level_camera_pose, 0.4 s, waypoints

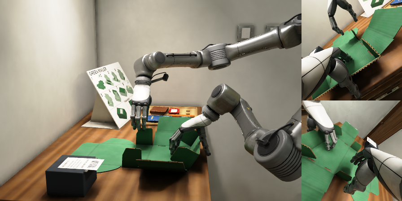R -27 368 1241, 1 100 7, -20 7 -98, 80, tips 11 3 134, 25 99 136, 7 99 135, -11 100 131. L 142 439 1122, 0 100 0, 99 0 -17, 104, tips 9 11 133, 25 -110 136, 6 -113 135, -11 -114 131. Base. Camera 463, 0 22 98, 100 1 0
R493592560501600507480507402080t500500500i500500500m500500500r500500500 L536610531500600500599500483104t500500500i500500500m500500500r500500500 B500500500

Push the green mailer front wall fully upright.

R493599560501600507480507402080t500499501 Lt500499501i500498500
